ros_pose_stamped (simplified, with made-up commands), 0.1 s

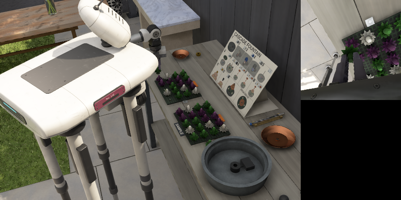R 636 228 929, 1 1 -100, 74 -68 0, 12. Base. Camera -524 -981 1959, 53 60 -60, 69 -72 -10
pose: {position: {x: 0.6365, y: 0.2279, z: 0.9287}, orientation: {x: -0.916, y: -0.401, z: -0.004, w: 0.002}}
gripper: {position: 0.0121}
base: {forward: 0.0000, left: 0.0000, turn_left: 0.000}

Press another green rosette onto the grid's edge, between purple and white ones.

pose: {position: {x: 0.6096, y: 0.1769, z: 0.9257}, orientation: {x: -0.921, y: -0.389, z: -0.002, w: -0.004}}
gripper: {position: 0.0002}
base: {forward: -0.0001, left: 0.0000, turn_left: 0.000}
